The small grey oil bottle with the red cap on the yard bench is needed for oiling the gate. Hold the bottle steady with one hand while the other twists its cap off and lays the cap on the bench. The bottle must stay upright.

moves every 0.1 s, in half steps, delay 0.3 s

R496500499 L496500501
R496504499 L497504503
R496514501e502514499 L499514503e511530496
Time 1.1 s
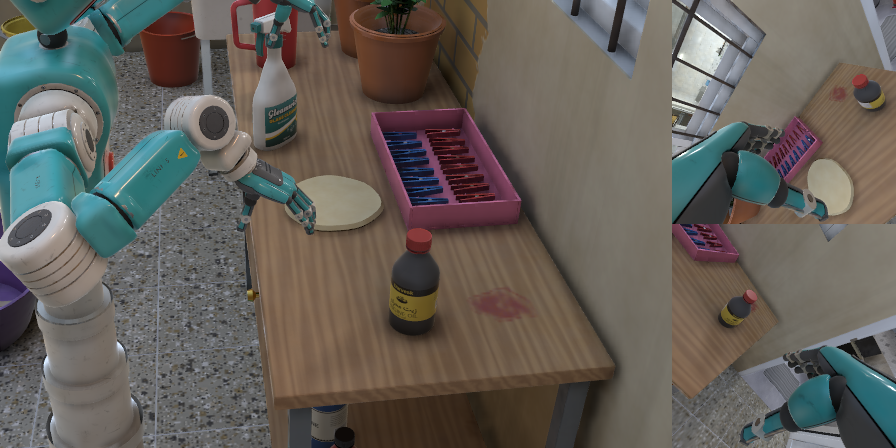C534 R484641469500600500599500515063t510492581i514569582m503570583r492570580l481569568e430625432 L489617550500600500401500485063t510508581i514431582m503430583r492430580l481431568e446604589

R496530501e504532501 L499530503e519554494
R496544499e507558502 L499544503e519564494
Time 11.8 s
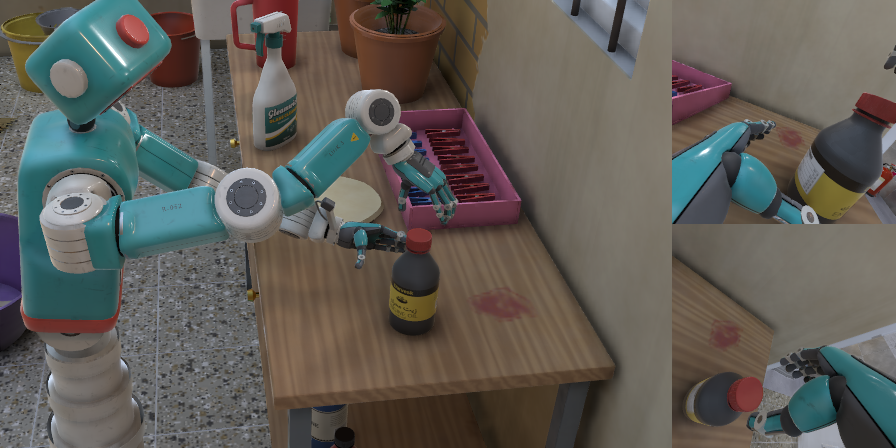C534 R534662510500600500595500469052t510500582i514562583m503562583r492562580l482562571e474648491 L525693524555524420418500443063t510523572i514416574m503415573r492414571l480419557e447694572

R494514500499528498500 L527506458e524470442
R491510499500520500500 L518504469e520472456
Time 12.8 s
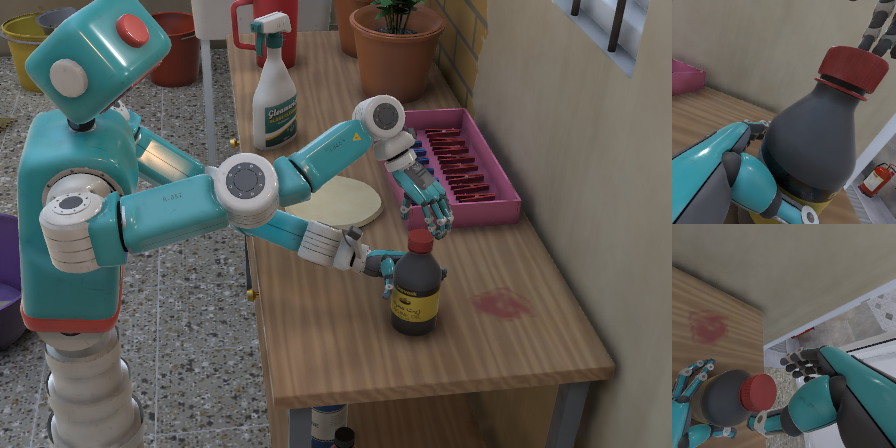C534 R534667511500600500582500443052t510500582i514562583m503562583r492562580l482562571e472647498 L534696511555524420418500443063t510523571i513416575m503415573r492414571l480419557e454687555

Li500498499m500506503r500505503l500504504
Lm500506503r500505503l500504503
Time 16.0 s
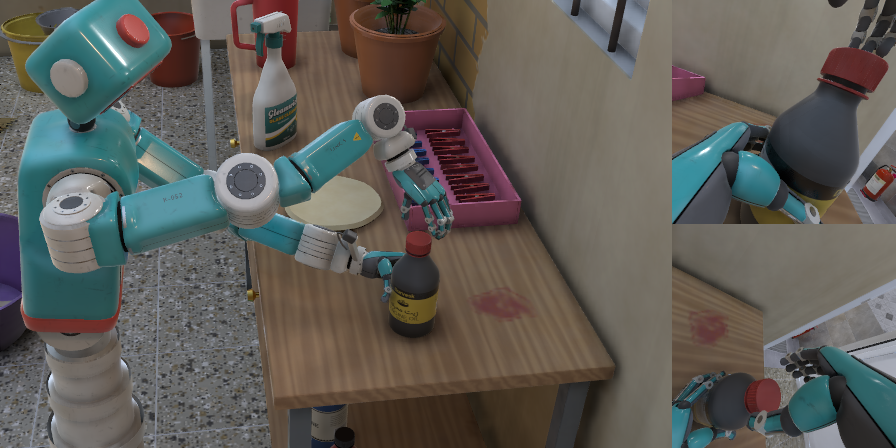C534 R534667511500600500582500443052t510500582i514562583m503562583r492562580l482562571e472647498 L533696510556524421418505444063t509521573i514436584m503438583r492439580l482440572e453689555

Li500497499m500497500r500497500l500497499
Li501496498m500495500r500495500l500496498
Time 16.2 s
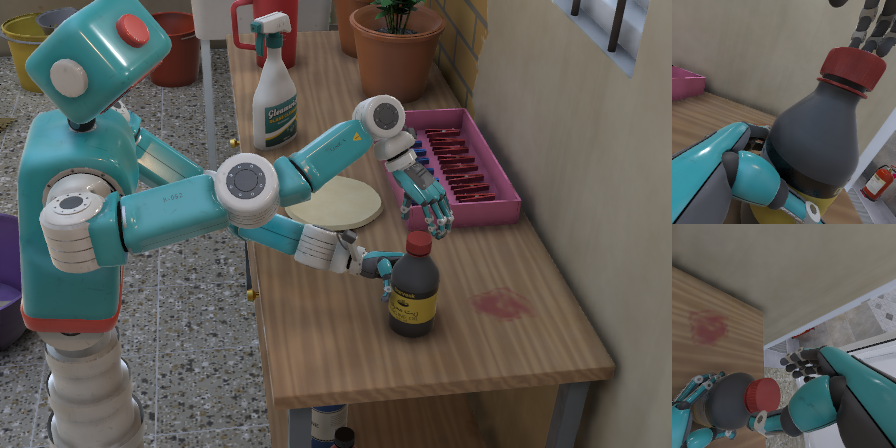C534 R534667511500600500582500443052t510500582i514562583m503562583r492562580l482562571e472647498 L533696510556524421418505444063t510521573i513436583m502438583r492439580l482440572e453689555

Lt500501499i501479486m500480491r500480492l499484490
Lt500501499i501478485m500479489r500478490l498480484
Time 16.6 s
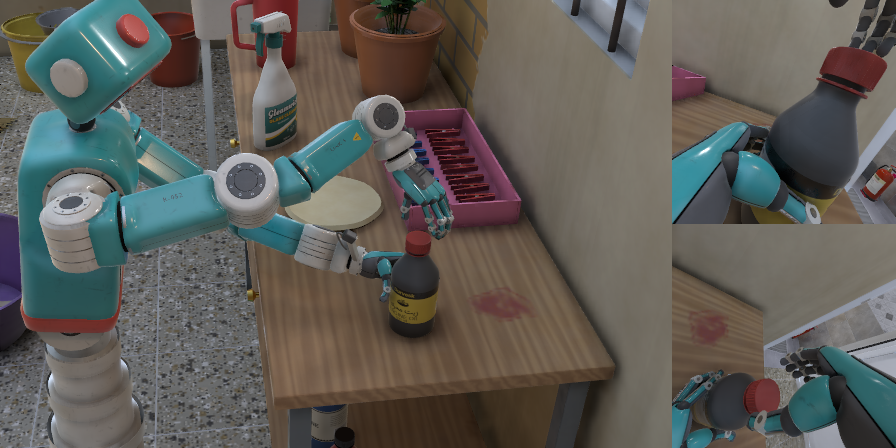C534 R534667511500600500582500443052t510500582i514562583m503562583r492562580l482562571e472647498 L533696510556524421418505444063t509523572i513432583m502434583r491436580l482437571e453689555

Li500497497l499496496
Lr500498498
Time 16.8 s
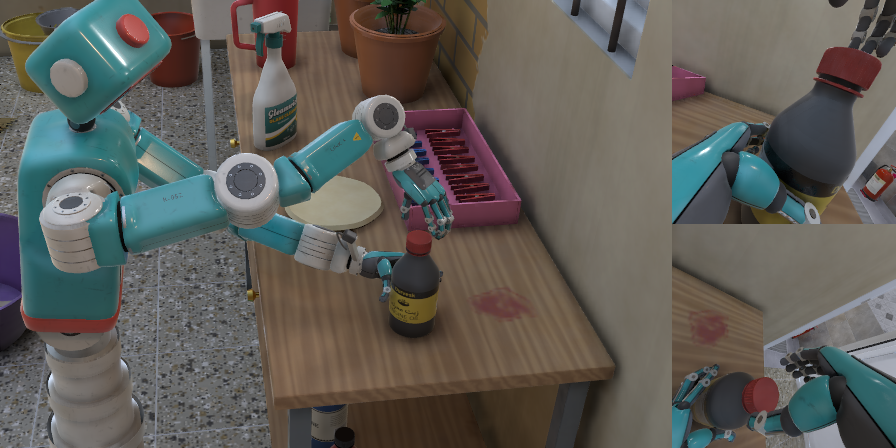C534 R534667511500600500582500443052t510500582i514562583m503562583r492562580l482562571e472647498 L533696510556524421418505444063t509523571i514417575m502420576r491420574l481425563e453689555

hold
hold
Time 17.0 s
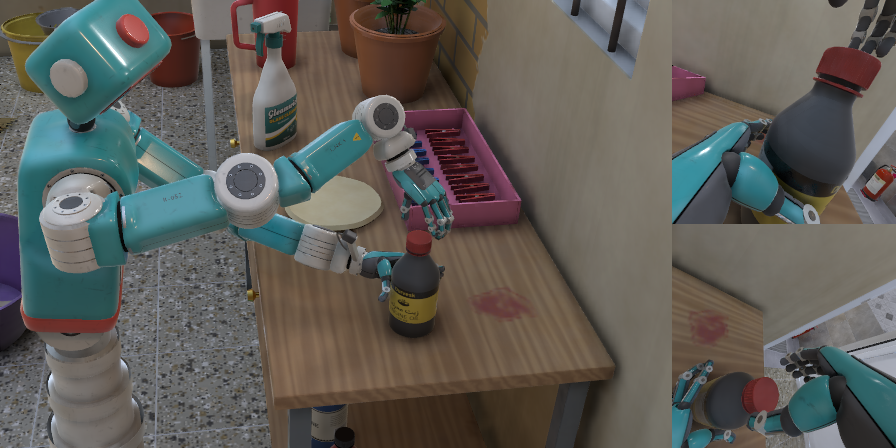C534 R534667511500600500582500443052t510500582i514562583m503562583r492562580l482562571e472647498 L533696510556524421418505444063t510524570i514412571m502414572r491414570l480419557e453689555

hold
hold
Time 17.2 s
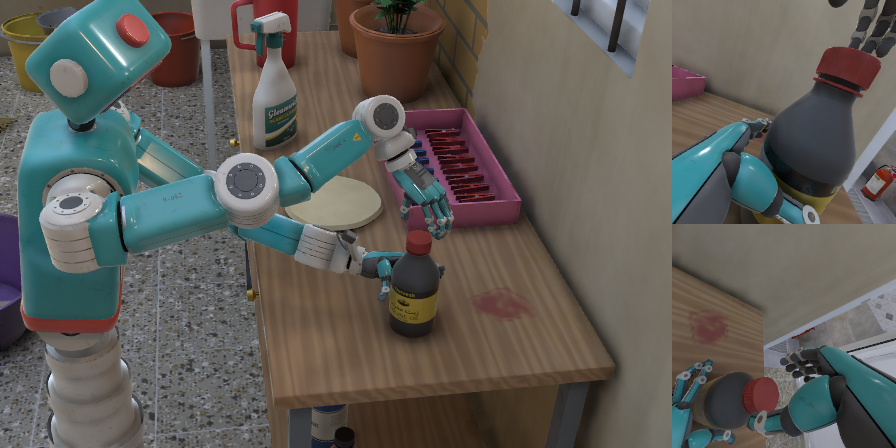C534 R534667511500600500582500443052t510500582i514562583m503562583r492562580l482562571e472647498 L533696510556524421418505444063t510524570i514412571m502413570r491412569l480417555e453689555

hold
hold
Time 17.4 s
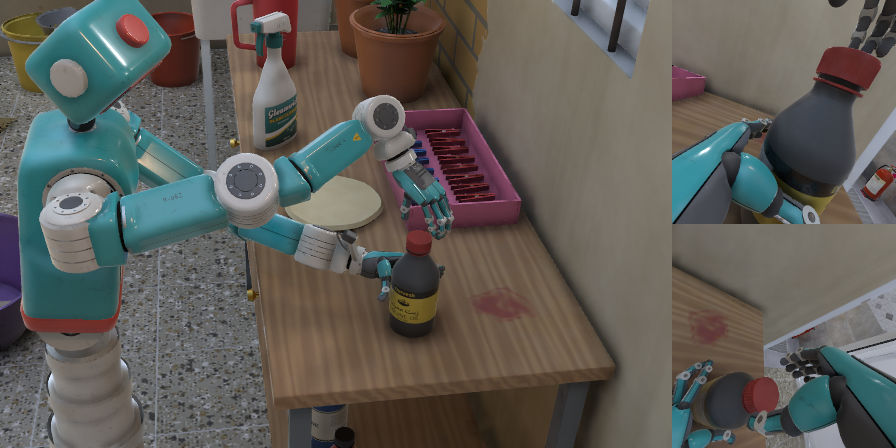C534 R534667511500600500582500443052t510500582i514562583m503562583r492562580l482562571e472647498 L533696510556524421418505444063t510525570i514412571m502413570r491412568l479417554e453689555

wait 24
R487500493 L492494501497500503500e507490508
R484500488 L489494499494500508500t500498502i500507504m500504504r500505504l501503504e509490514
R486500490 L490496501496500508500t500496504i500521512e507492508
R490500495 Li500520510m500504504r500505504l501503504
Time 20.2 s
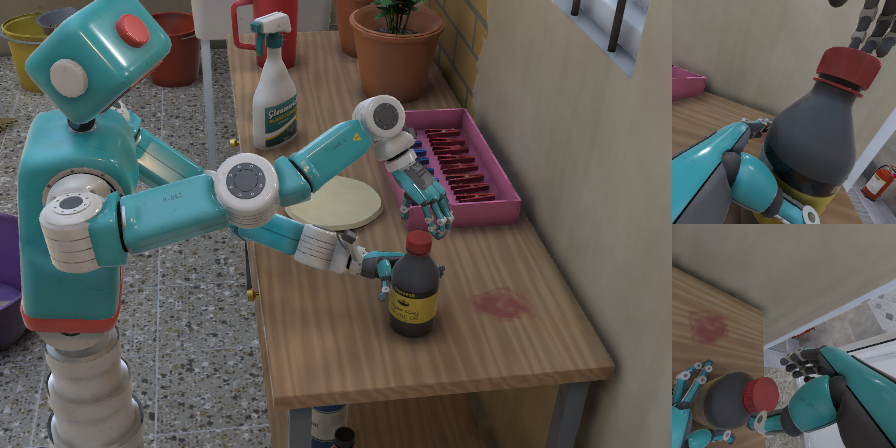C534 R534667511500600500582500443052t510500582i514562583m503562583r492562580l482562571e472647498 L533696510556524421418505444063t510525570i514412571m502413570r491412568l479417554e453689555

Li500513505m500505504r500505504l501504504
Lt500498501i500501500m500505503r500505504l501504504
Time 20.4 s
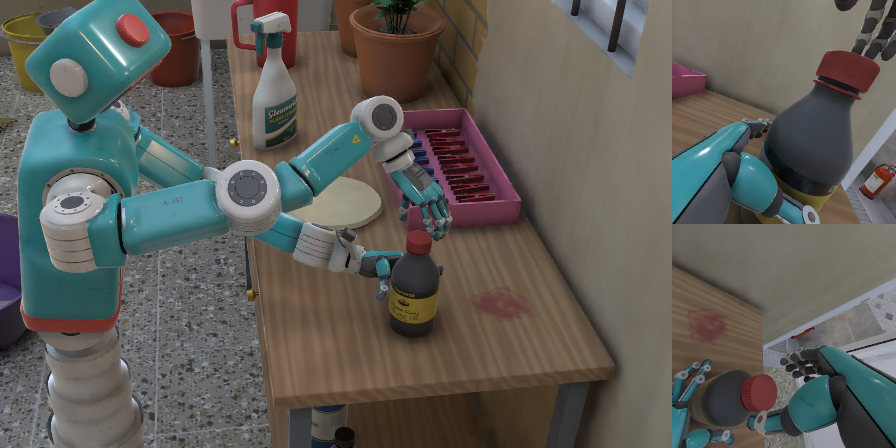C534 R533667510500600500582500443052t510500582i514562583m503562583r492562580l482562571e473649495 L532696510555524420418502443063t510524570i514414573m502413571r491413569l480417555e453688557

Lt500498501m500506503r500506504l501504504
Lt500497502m500505503r500507504l500504504
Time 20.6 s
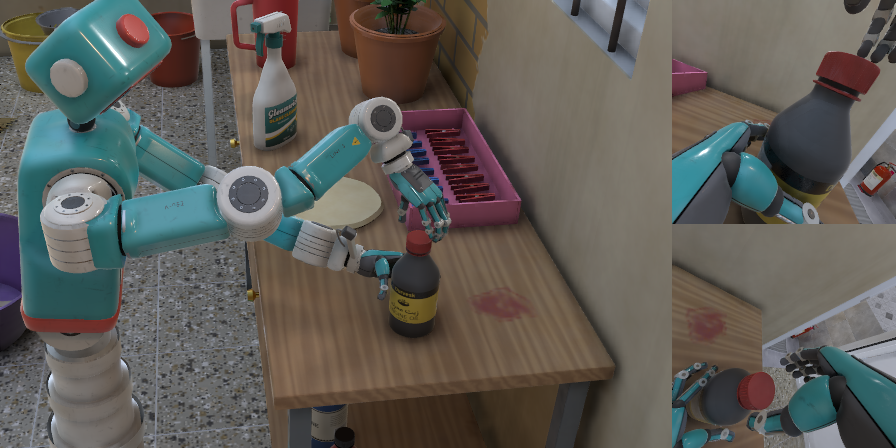C534 R533667509500600500582500443052t510500582i514562583m503562583r492562580l482562571e473650494 L532696510555524420418500443063t510521573i514429581m502416574r491416572l480420558e453688557

L496496501t500497502i500498499m500504503r500507503l500504503
Lt500497503m500504503r500506503l500504503
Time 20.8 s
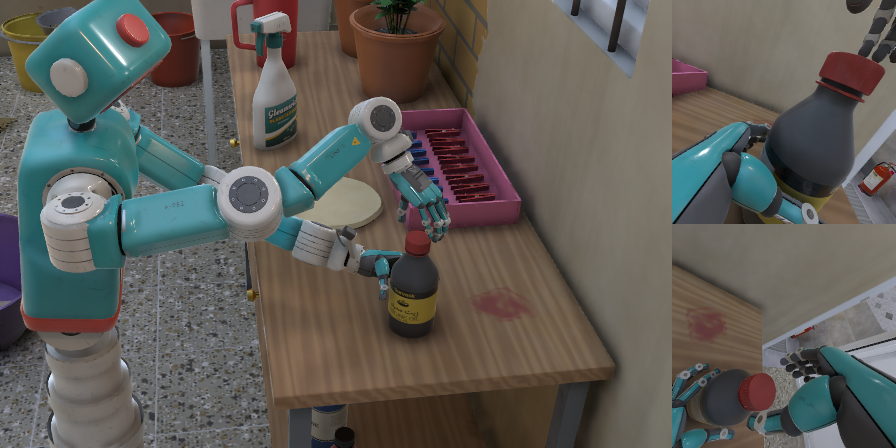C534 R533667509500600500582500443052t510500582i514562583m503562583r492562580l482562571e473650494 L532696510555524420418500443063t510520574i514432582m502420577r491420575l481422560e453688557

Lt500497502i500498500m500505503r500505502l500507505
L496498501t500496502m500505502r500504501l500504503
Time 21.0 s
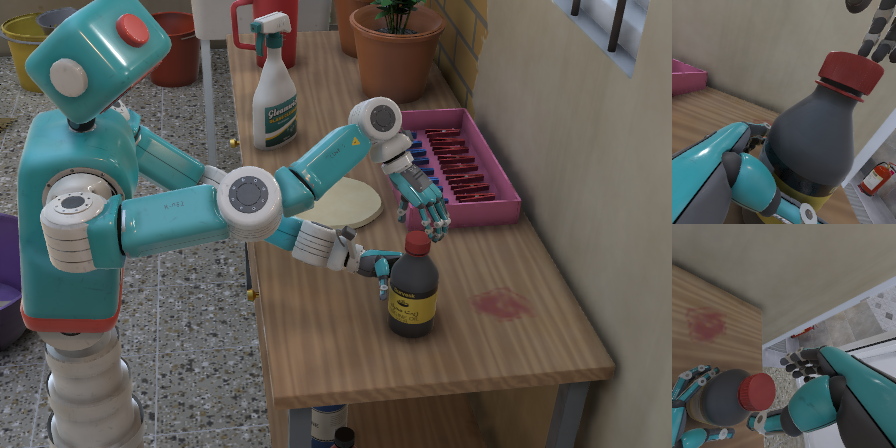C534 R533667509500600500582500443052t510500582i514562583m503562583r492562580l482562571e473650494 L532696510555524420418500443063t510519575i514430581m502423578r491424577l482425563e453688557

Lt500495502m500505501r500504500l500504503
Lt500495503m500505501r500506500l500503502
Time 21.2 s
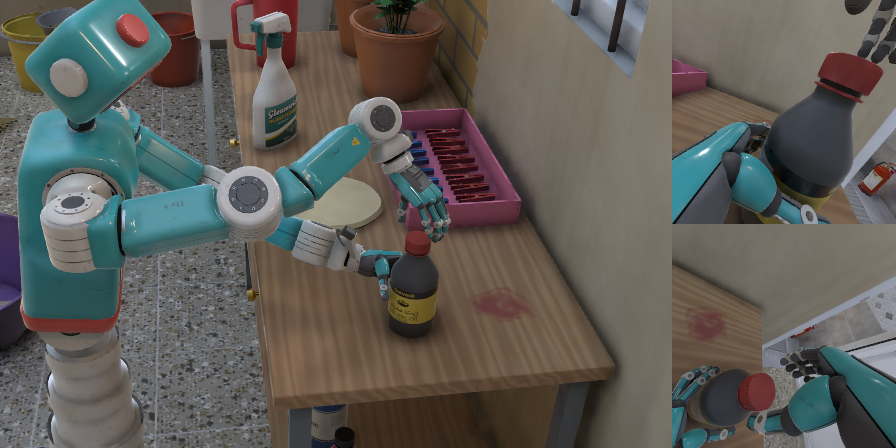C534 R533667509500600500582500443052t510500582i514562583m503562583r492562580l482562571e473650494 L532696510555524420417500443063t510517577i514429581m502425580r492428579l482427565e453688557

Lt500495503r500506500l500503502
Lt500494502m500506500r500506500l500504502
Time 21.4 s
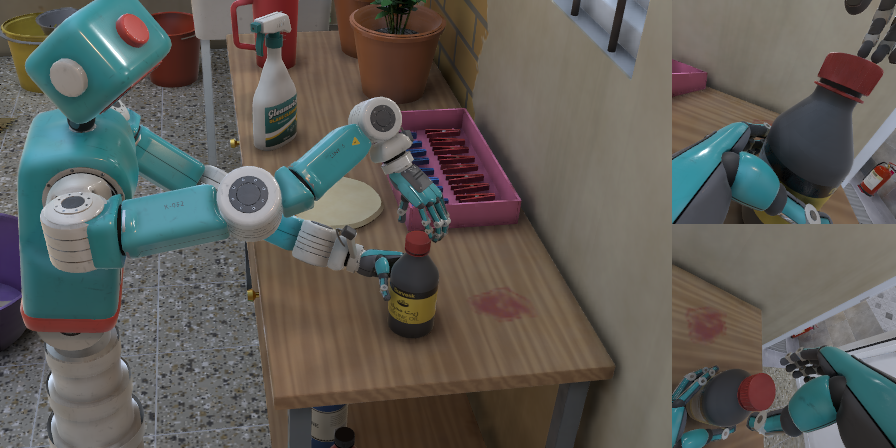C534 R533667509500600500582500443052t510500582i514562583m503562583r492562580l482562571e473650494 L532696510555524420418500443063t510514578i514427581m502429582r492431580l481431568e453688557

Lt500498501r500501500l500504502
Lt500489503i500506502m500501500r500502501l500501501
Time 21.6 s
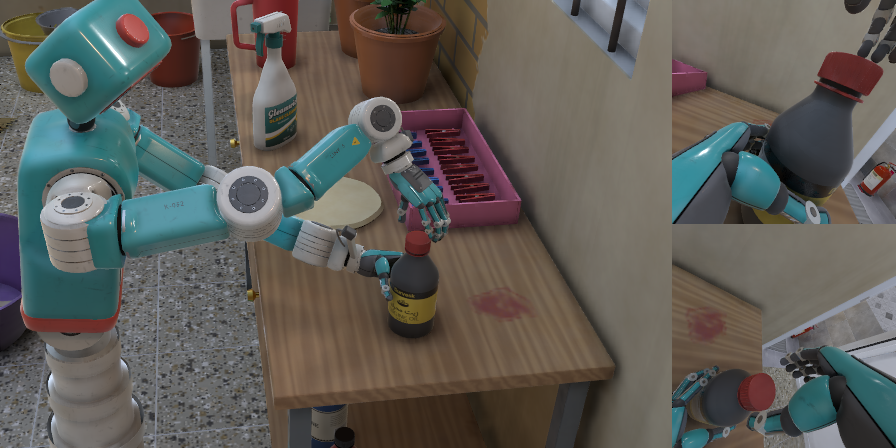C534 R533667509500600500582500443052t510500582i514562583m503562583r492562580l482562571e473650494 L532696510555524420418500443063t510511580i514428581m502432582r492434580l482433569e453688557

Lt500471504i500515504m500506501r500505501
Lt501456499i500523503m500511500r501507501
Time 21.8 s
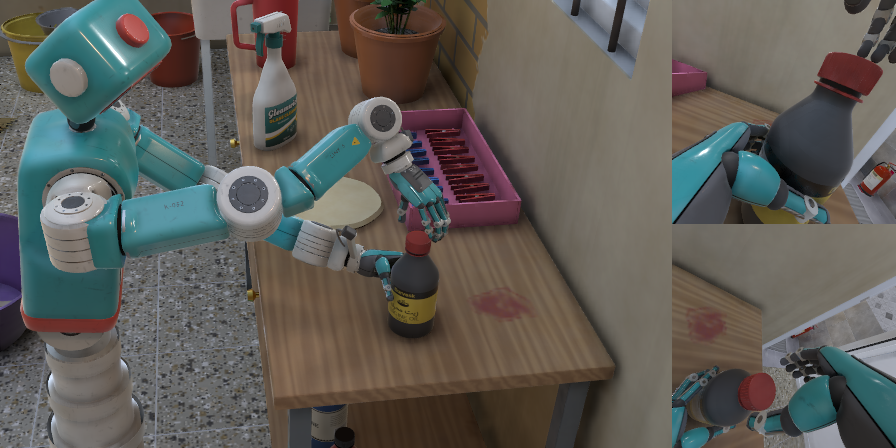C534 R533667509500600500582500443052t510500582i514562583m503562583r492562580l482562571e473650494 L532696510555524420418500443063t510511580i514428581m502433583r491435580l482435570e453688557

Lt502453495i499524502m500515499r501509501
Lt502452494i499525502m501517499l500501501
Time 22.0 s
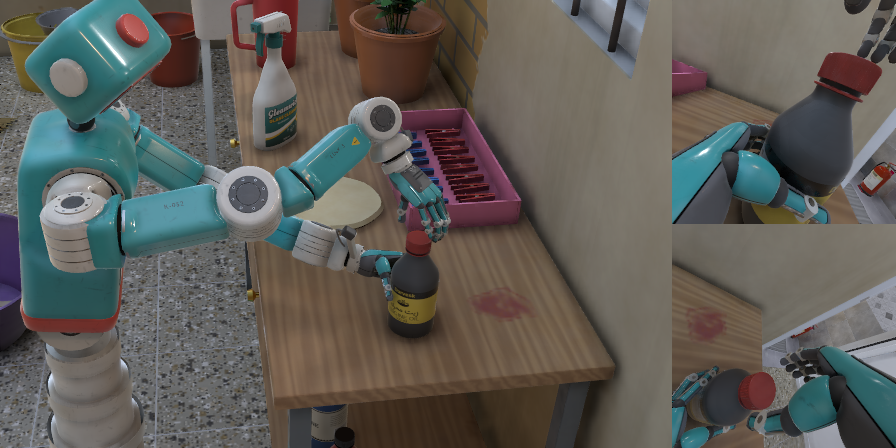C534 R533667509500600500582500443052t510500582i514562583m503562583r492562580l482562571e473650494 L532696510555524420418500443063t510510580i514429581m502433582r491434580l482437571e453688557

L494498500503500495500
L491500499505500490500
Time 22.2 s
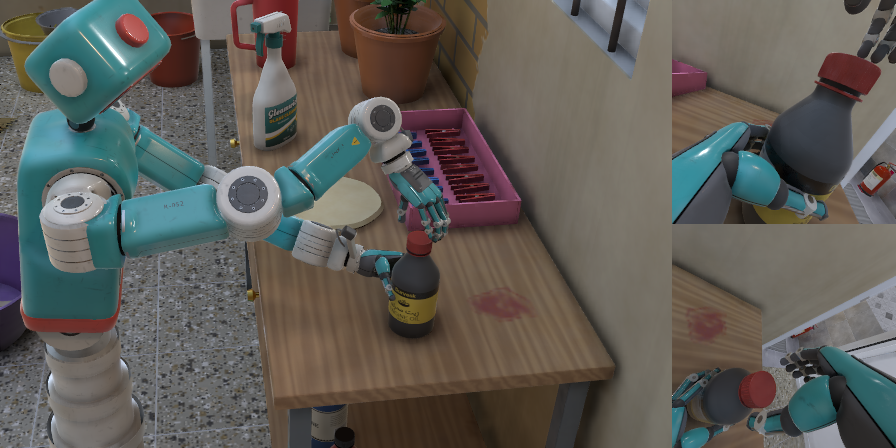C534 R533667509500600500582500443052t510500582i514562583m503562583r492562580l482562571e473650494 L532696510555524420417500443063t510507581i514432582m502434583r492435580l482437571e453688557

Lt501452494
hold
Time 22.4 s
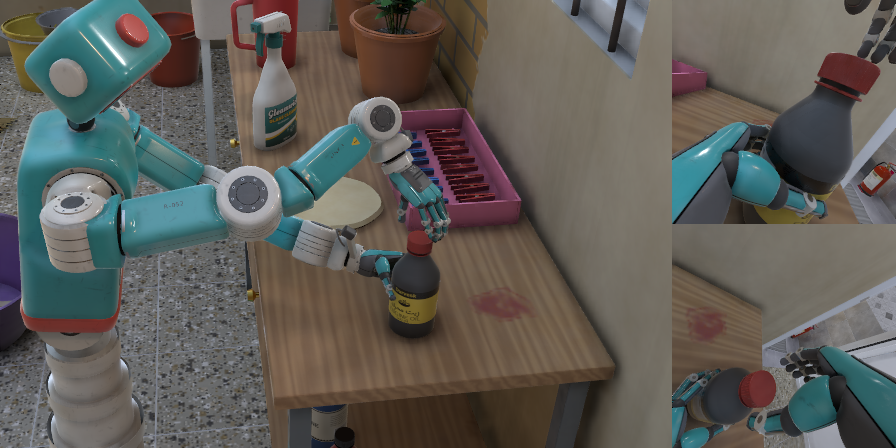C534 R533667509500600500582500443052t510500582i514562583m503562583r492562580l482562571e473650494 L532696510555524420417500443063t510507582i513433583m502434583r492435580l482437571e453688557

hold
hold
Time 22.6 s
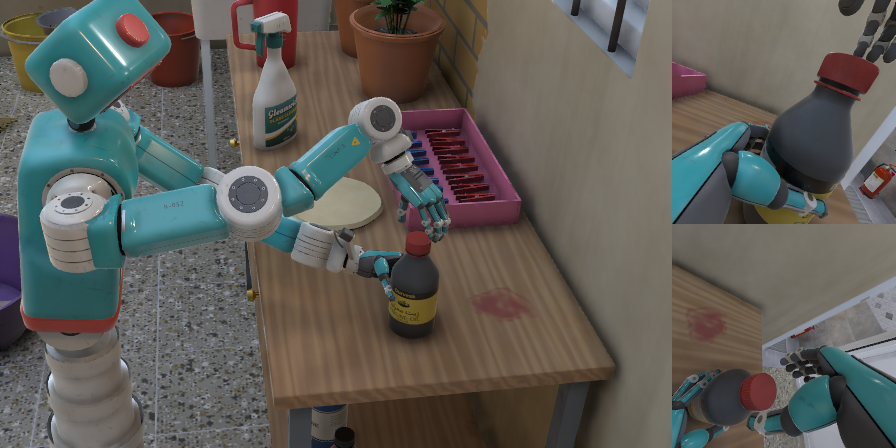C534 R533667509500600500582500443052t510500582i514562583m503562583r492562580l482562571e473650494 L532696510556524420418504444063t511506582i513433583m503434583r492435580l482438571e453689557

R491514497t500503500i500497500m500496500r500496500l500498501 Lt498453494i500524502
R488528495t500508500i500495500m500498500r500494500l500495501
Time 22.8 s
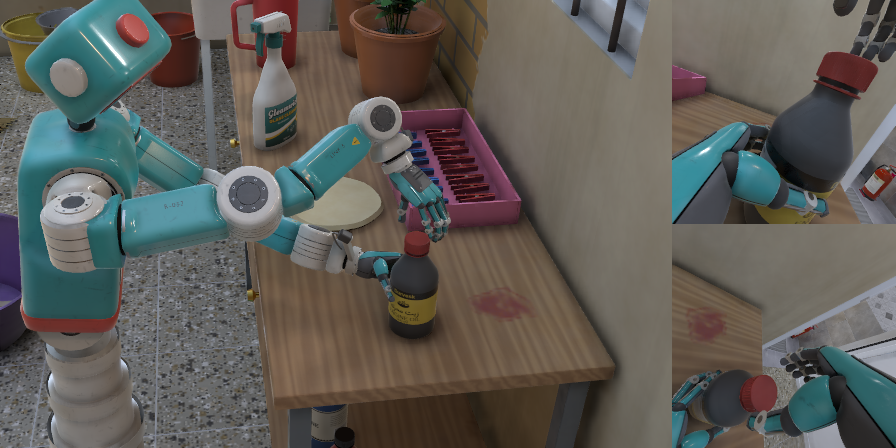C534 R533667509500600500582500443052t510500582i514562583m503562583r492562580l482562571e473650494 L531696510556524421418505444063t512506582i513432583m503434583r492435580l482438571e452689557

R490528495t500504500i500495500m500496500r500496500l500496501
R493518498t500504500i500495500m500495500r500495500l500494500
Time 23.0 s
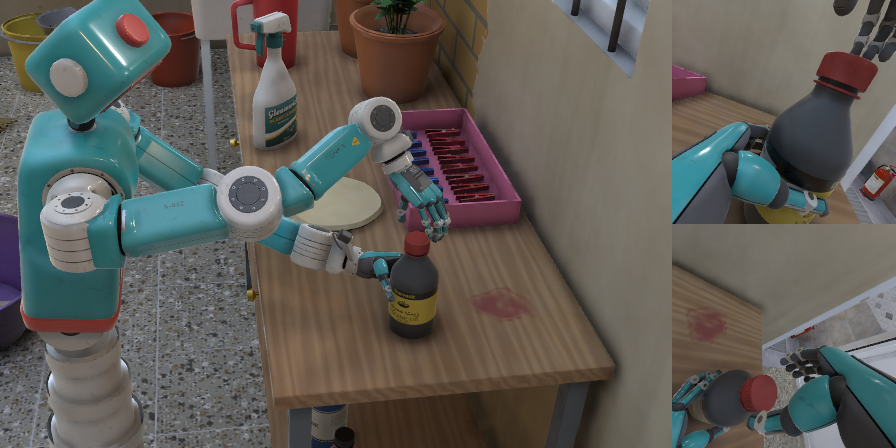C534 R533667509500600500582500443052t510500582i514562583m503562583r492562580l482562571e473650494 L531696510556524421418505444063t512506582i513432583m503434583r492435580l482438571e452689557

Rt500504500i500495500m500495500r500495500l500495500
R494502500i500495500m500495500r500495500l500495500
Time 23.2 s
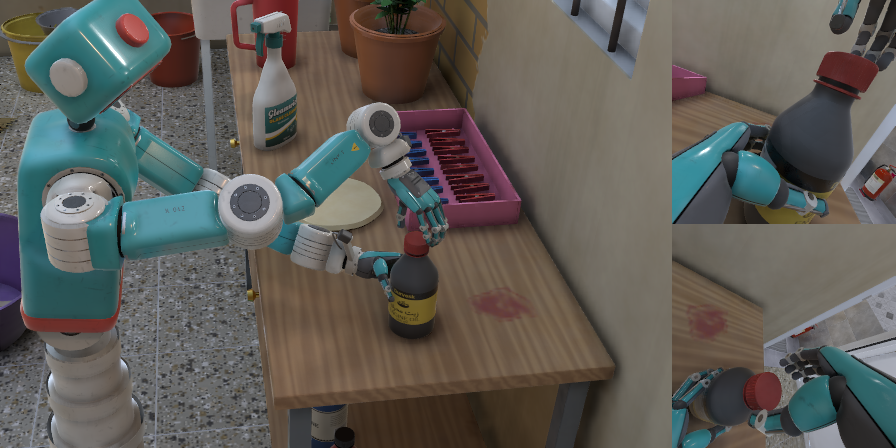C534 R532670509500600500582500443046t510503582i514559583m503560583r492559580l482560572e474653492 L531696510556524421418505444063t512506582i514432583m503434583r492435580l482438571e452689557

Rt500504500i500495500m500495500r500495500l500495500 Lt497453494i500524502m500517499
R496498499500498500500t500504500i500495500m500495500r500495500l500495500
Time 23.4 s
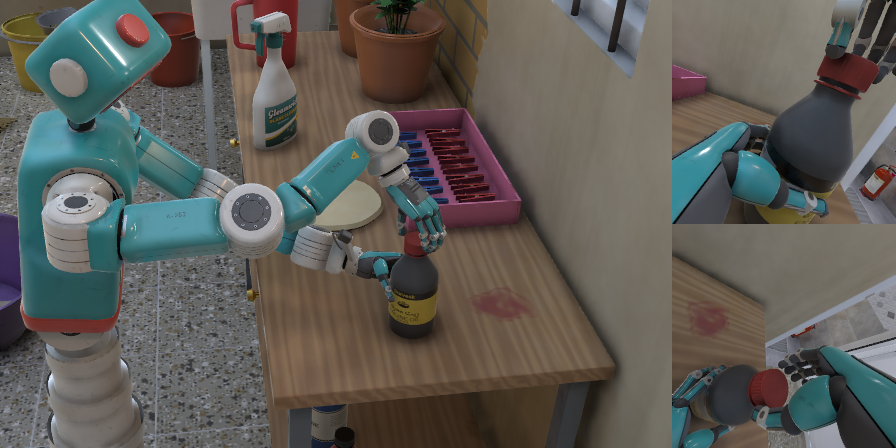C534 R532672508500600500582500443041t510506582i514556583m503558583r492557580l482557572e474655491 L531696510556524421418505444063t511506582i514432583m503434583r492435580l482438571e452689557

R496498499500486500500t500501500i500497500m500495500r500495500l500495500
R494498500500474500500t500499500i500501500m500495500r500495500l500495500
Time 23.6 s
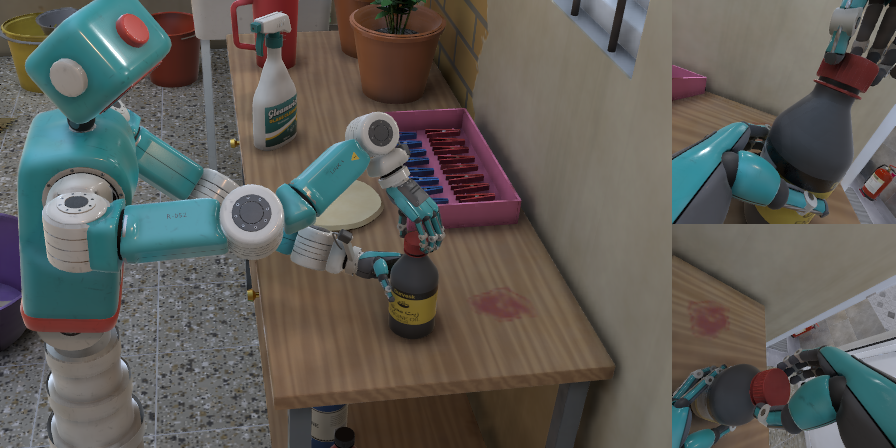C534 R532673508500600500582500443035t510509582i514553583m503555583r492553580l482553572e474655490 L531696510556524421418505444063t511506582i514432583m503434583r492435580l482438571e452689557

R494500500500466500500t501513498i500494499m500497499l500498500
R494500500500462500500t501528492i500486497m500495498
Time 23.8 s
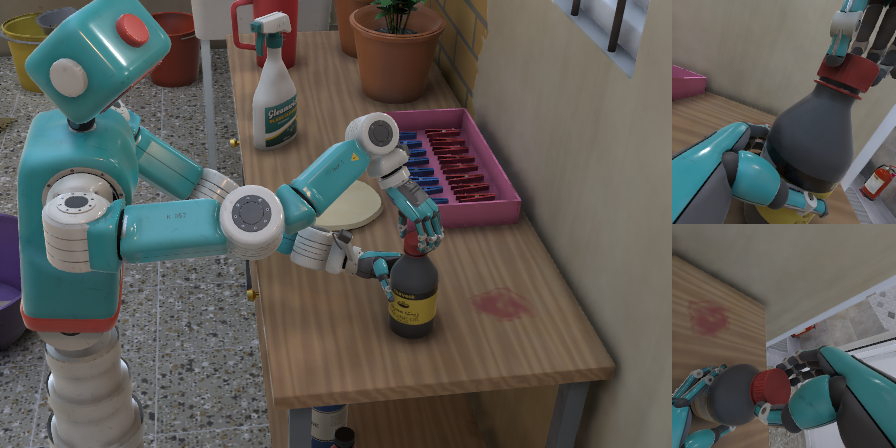C534 R532673508500600500583500444032t510509582i514551583m503552583r492550580l482550572e474655490 L531696510556524421418505444063t511506582i514432583m503434583r492435580l482438571e452689557

R496498499500462500500t501528491m500494498
R496498499500462500500t500524492r500496499 Lt496454494
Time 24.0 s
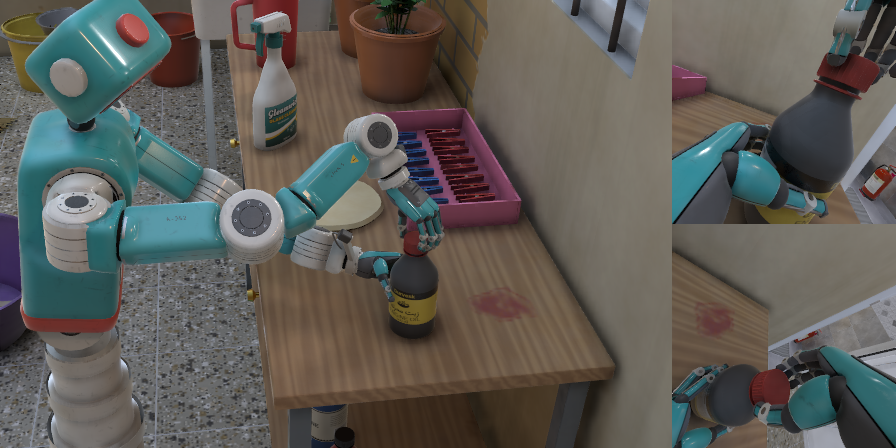C534 R532673508500600500587500452032t511508582i514550583m503550583r492547580l482547572e474656488 L531696510556524421418505444063t511506582i514432583m503434583r492435580l482438571e452689557

R496498499500464500500t500525491i499483495m501490497l500498500
R496498499500466500500t500526491m501489497r500495499
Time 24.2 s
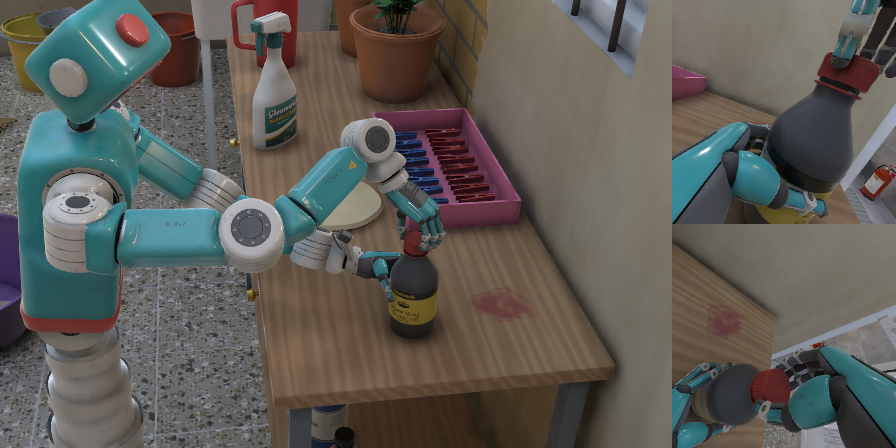C534 R532673508500600500593500464029t511511582i514550583m502551583r492546580l482546572e474657485 L531696510556524421418505444063t511506582i514432583m503434583r492435580l482438571e452689557

R496498499500468500500t500527490i499483495
R496498501502468499500r501496499
